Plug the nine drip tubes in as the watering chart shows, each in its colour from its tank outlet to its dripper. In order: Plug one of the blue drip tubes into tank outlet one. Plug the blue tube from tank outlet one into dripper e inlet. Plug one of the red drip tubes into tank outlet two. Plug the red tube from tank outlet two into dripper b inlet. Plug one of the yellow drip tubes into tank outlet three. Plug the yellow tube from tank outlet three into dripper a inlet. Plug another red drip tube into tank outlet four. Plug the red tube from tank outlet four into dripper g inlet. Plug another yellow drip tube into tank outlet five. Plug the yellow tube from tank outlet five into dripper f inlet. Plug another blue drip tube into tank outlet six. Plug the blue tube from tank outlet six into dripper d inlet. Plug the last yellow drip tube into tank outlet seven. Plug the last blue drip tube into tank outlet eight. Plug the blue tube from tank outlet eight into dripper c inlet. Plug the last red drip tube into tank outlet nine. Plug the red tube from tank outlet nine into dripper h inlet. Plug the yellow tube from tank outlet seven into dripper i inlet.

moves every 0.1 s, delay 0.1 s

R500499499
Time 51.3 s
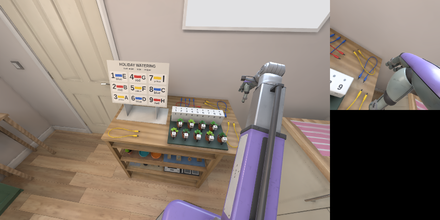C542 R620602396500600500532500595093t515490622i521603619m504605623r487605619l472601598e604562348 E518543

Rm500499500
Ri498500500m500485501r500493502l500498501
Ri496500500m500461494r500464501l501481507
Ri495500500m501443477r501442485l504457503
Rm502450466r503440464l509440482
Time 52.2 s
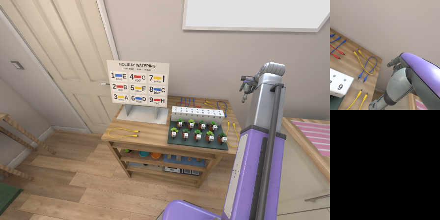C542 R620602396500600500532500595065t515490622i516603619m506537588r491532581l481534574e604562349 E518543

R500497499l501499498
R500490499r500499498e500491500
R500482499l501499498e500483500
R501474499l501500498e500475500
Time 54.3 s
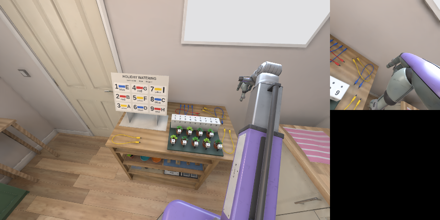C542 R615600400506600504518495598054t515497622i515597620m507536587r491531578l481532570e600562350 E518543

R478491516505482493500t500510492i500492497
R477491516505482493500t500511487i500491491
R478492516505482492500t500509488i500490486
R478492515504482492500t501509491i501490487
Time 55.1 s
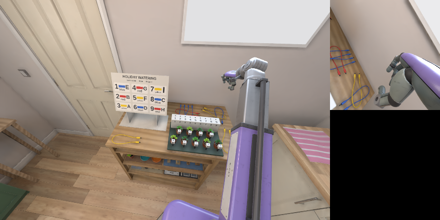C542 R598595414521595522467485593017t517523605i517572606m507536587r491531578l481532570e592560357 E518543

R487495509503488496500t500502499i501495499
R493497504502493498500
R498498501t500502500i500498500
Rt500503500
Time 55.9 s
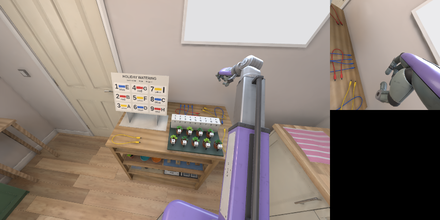C542 R593593418522593529454484587004t517530603i518562603m507536585r491531577l482532569e591560360 E518543

R501498497r500500501
hold
Ri500501500
hold
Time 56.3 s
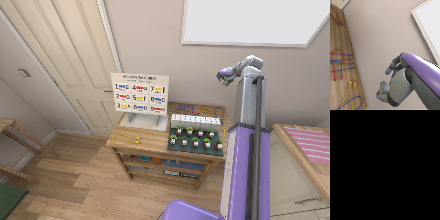C542 R593593418522593529454484587006t517530604i518565605m507536587r491531578l482532570e591560359 E518543

hold
B504499500
B514495500
B528490500
B539487500
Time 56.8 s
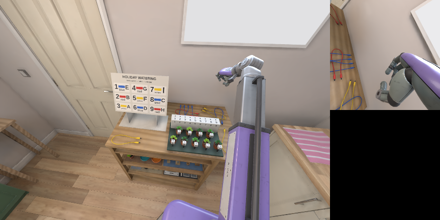C542 R593592418522593529454484587006t517530604i518566605m507536587r491531578l482532570e593560362 E518543

B545485500
B545484500
B540486500
B530490500
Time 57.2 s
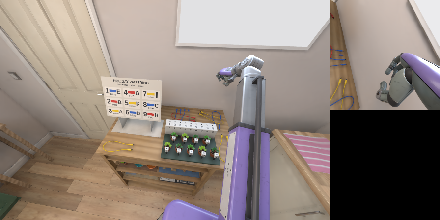C542 R593593418522593528454484587006t517530604i518566605m507536587r491531578l482532570e592560361 E518543

B515495500
hold
hold
hold
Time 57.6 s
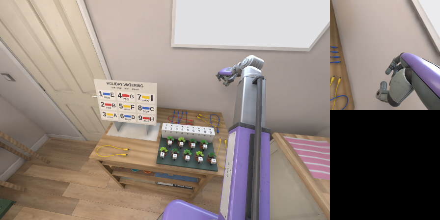C542 R593592417522593529454484587006t517530604i518566605m507536587r491531578l482532570e590560359 E518543

hold
hold
hold
hold
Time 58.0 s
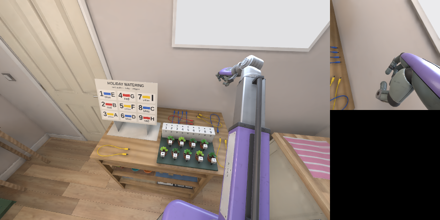C542 R593593418522593529454484587006t517530604i518566605m507536587r491531578l482532570e591560359 E518543

R493509504501496498500
R486521510503491496500
R478532516505487495500
R474537519505484494500
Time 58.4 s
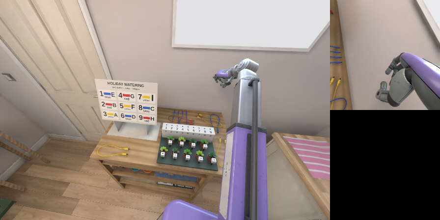C542 R590598421523592532447484583006t517530604i518566605m507536587r491531578l482532570e589563361 E518543

R472540520505483493500
R473540520506483493500
R473540520506483493500
R473540520506483493500
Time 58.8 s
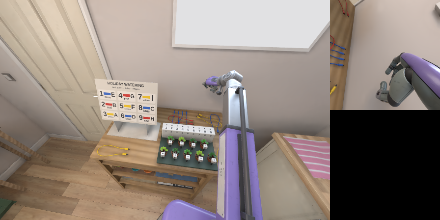C542 R577616431523586546426485565006t517530604i518566605m507536587r491531578l482532570e583582369 E518543

R473540520506483494500
R472541520506482494500
R473540520505483493500
R473539521505483493500
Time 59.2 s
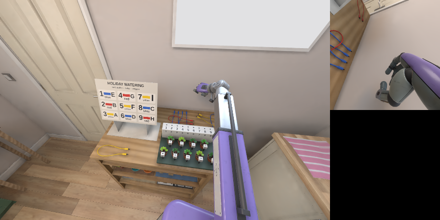C542 R566632440518580557411489545006t517530604i518566605m507536587r491531578l482532570e578597377 E518543

R473539521506483493500
R474539520506483494500
R478534516505486495500
R484525512503489496500
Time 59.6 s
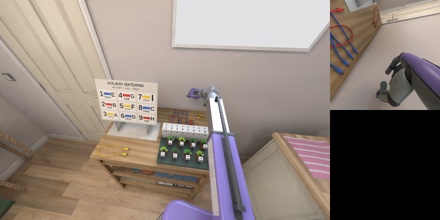C542 R556646448512575565403494525006t517530604i518566605m507536587r491531578l482532570e574608385 E518543

R491513506502493498500
hold
hold
hold
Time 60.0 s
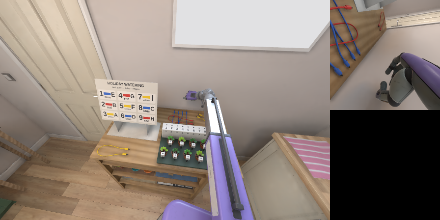C542 R553651451509573568402496517006t517530604i518566605m507536587r491531578l482532570e572614390 E518543

hold
hold
hold
R501498499
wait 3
R500510498
R501522498500499499500
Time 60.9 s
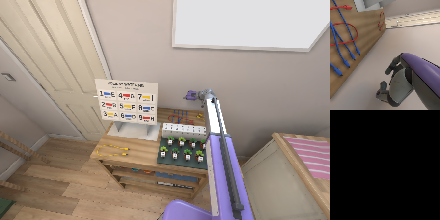C542 R553651451509573568402496518006t517530604i518566605m507536587r491531578l482532570e573614390 E518543

R501535499
R501541499500498500500
R500544499500498500500
R501543498500498500500
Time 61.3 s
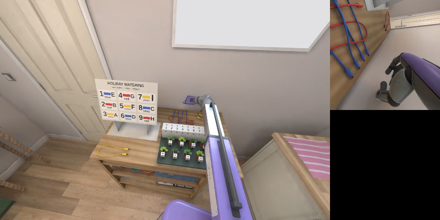C542 R553668451508573568401497515006t517530604i518566605m507536587r491531578l482532570e573628390 E518543

R501537498500498500500
R501528498
R501515498
hold
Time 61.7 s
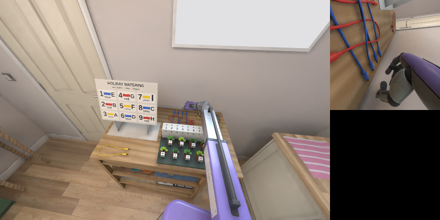C542 R553680451507573568401497513006t517530604i518566605m507536587r491531578l482532570e574639391 E518543

hold
R500498499
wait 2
R502515499501500500500
R503529500
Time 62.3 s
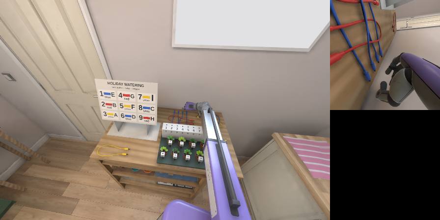C542 R553681451507573568401497513006t517530604i518566605m507536587r491531578l482532570e574639391 E518543

R503532500
R503522499
R504512498
R505506498
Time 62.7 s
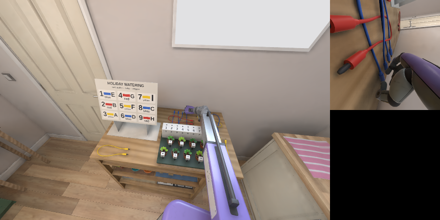C542 R554692451507573568401497513006t517530604i518566605m507536587r491531578l482532570e574649391 E518543

R503505498
R502506498
R501504498
hold
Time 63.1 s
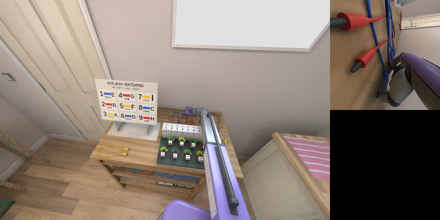C542 R555694451507573568401497514006t517530603i518567605m507536587r491531578l482532570e575651391 E518543

Ri500499500
Rt501499501
hold
Rt501503501i500497500
Rt501504501i501495500
hold
Rt501503500i501495499
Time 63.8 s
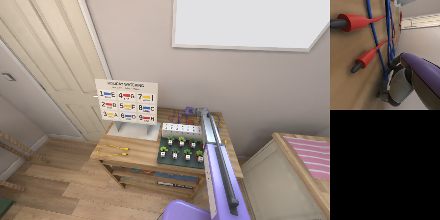C542 R555694451507573568401497514003t517532604i518565605m507536587r491531578l482532570e575651391 E518543

Ri501495499
Rt501502500i501495499
Rt501502500i501495499
Rt501503500i501495499
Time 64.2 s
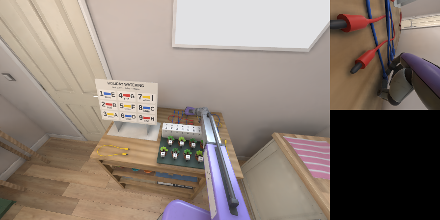C542 R555694451507573568401496514000t517535604i518561605m507536587r491531578l482532570e575651391 E518543

Rt501500500i500499499
Rt501506496i501492495m500500498r500500498l501500499
Rt502514491i503485490m500498496r500499496l501499496
Rt503520487i504480486m500498496r500499496l502499496
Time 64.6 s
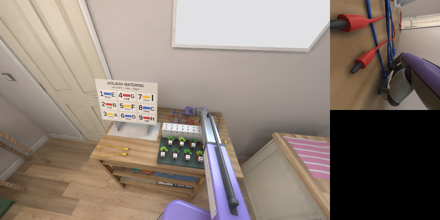C542 R555694451507573568401497514000t517536603i519559603m507536586r491531577l482532569e575651391 E518543

R501498499i504483488m500498496r500499496l502499496
R501494499t504521486i504482487m500498496r500499496l502500496
R501486499m500499496r500499496l501499496
R500477499t503517488i503485490m500499496r500499496l501499496
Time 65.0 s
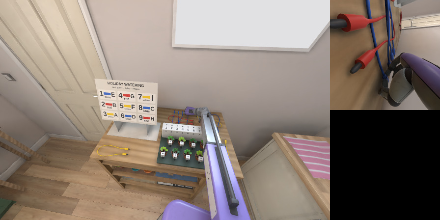C542 R555694451507573568401497513000t517537604i519558603m507533581r492530573l483531564e575651391 E518543

R503471498t502513491i502489494m500499496r500499496l500499496
R508467495t501510493i501492496m500499496r500499496
R518464490m500499496r500499496l500500498
R528460486i500491495m500499496r500500496l500501498
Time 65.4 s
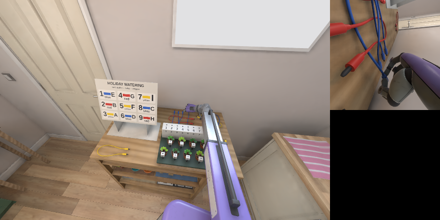C542 R557682450507573568401497513000t517537604i519558604m507532575r492528569l483530559e578639389 E518543

R534457482500501501500i502490495m500500497r500500496
R535455481499502502500t502513491i502488493m500500497
R530451482498503504500t502515489i502486491m500501498r500500497
R522447484496505506500t503517488i502484489m500501498
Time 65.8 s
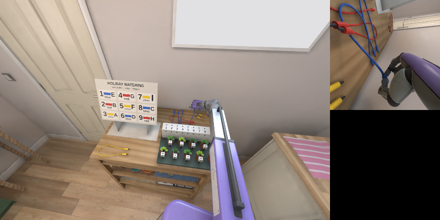C542 R568668444507573568401496515000t517537604i521558604m507532572r492528565l483531557e586628384 E518543

R513444486494508509500t504518487i500483487r500501498
R504442489493510512500t504520485i502481486
R499442490492511513500t504521484
R497442491491511514500i504482487
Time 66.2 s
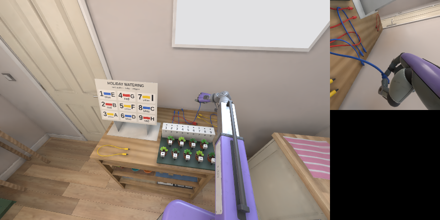C542 R574647439504578562404486525000t517537604i519558604m507533570r492529564l483531556e592610379 E518543

R496442491491512514500
R496442491491512514500
R495442491492512514500
R496443491492512514500
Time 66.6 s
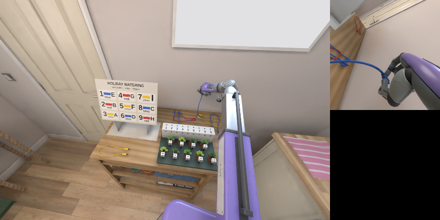C542 R572621435497587550415472545000t517537604i519558604m507533570r492529564l483531556e591587376 E518543

R496443491492512515500
R496442491491512515500
R496443491491511515500
R496443490492511514500
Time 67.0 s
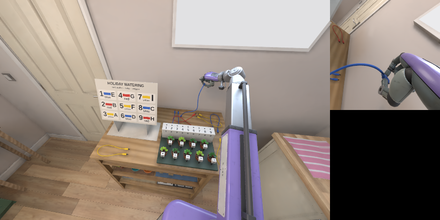C542 R570602432489590542428463559000t517537604i519558604m507533570r492529564l483531556e591574374 E518543

R497449491493511513500
R497458492494509511500
R498471495496506507500
R499485497498503503500
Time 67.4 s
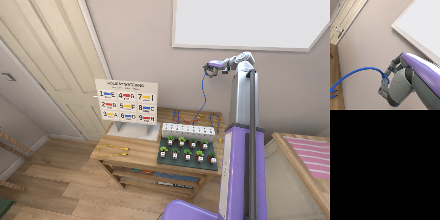C542 R568581428477591534446459574000t517537604i519558604m507533570r492529564l483531556e590556371 E518543

hold
hold
hold
hold
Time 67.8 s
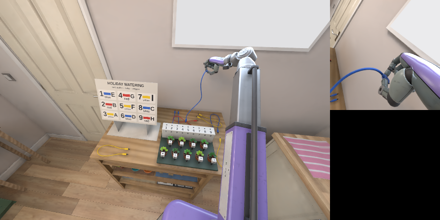C542 R567579428477591534448459575000t517537604i519558604m507533570r492529564l483531556e590555371 E518543

hold
R501500499t504521483i504482488
hold
hold
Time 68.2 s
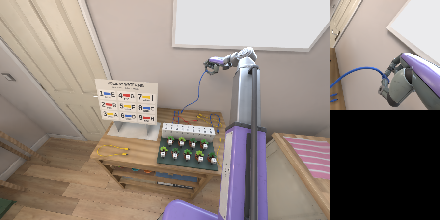C542 R567579428477591534448459575000t517537604i519558604m507533570r492529564l483531556e590555371 E518543

hold
hold
hold
hold
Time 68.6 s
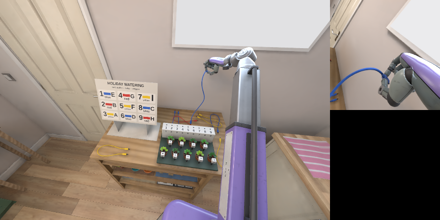C542 R567579428477591534448459575000t517537604i519558604m507533570r492529564l483531556e590555371 E518543

hold
Rt504521482
hold
hold
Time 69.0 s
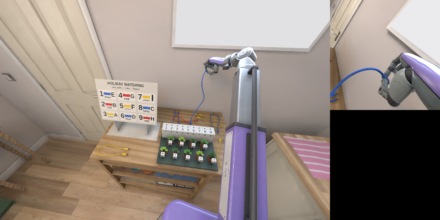C542 R567579428477591534448459575000t518537604i519558604m507533570r492529564l483531556e590555371 E518543

hold
hold
hold
hold
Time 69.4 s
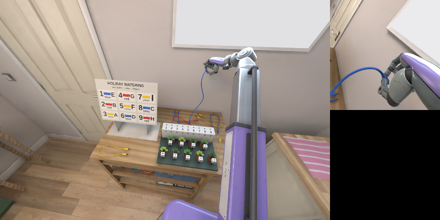C542 R567579428477591534448459575000t518537605i519558604m507533570r492529564l483531556e590555371 E518543

hold
hold
hold
Rt503522481
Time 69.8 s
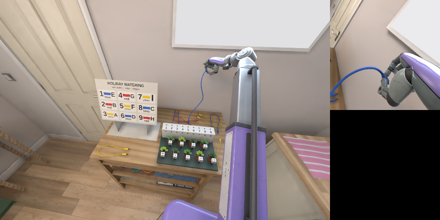C542 R567579428477591534448459575000t518537605i519558604m507533570r492529564l483531556e590555371 E518543

hold
hold
hold
hold
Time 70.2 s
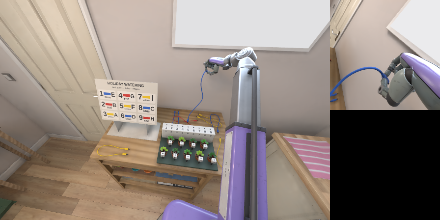C542 R567579428477591534448459575000t518537605i519558604m507533570r492529564l483531556e590555371 E518543

hold
Rt503522480i504483488
hold
hold
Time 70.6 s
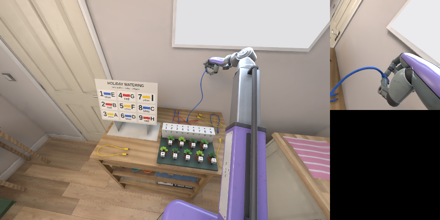C542 R567579428477591534448459575000t518537605i519558604m507533570r492529564l483531556e590555371 E518543

hold
hold
hold
hold
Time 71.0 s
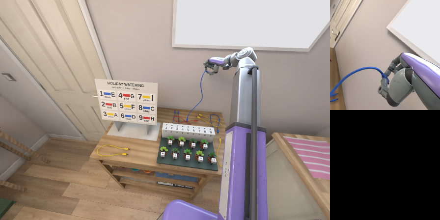C542 R567579428477591534448459575000t518537605i519558604m507533570r492529564l483531556e590555371 E518543

hold
R497491491499501502500
R493484484498502504500
R491479479497503505500
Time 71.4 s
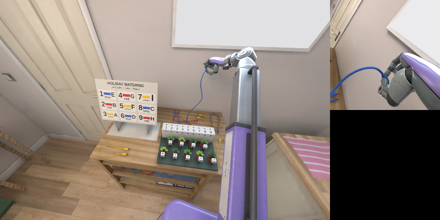C542 R567578427476591533448459575000t518537605i519558604m507533570r492529564l483531556e589555370 E518543

R491479479497503505500t502520481i503484490
R490478478497503506500t501516485i502489494m500500499r500500498l501500499
R489476476496503506500t501515486i502490495l501500500
R487471472496504507500t502517484i502487493
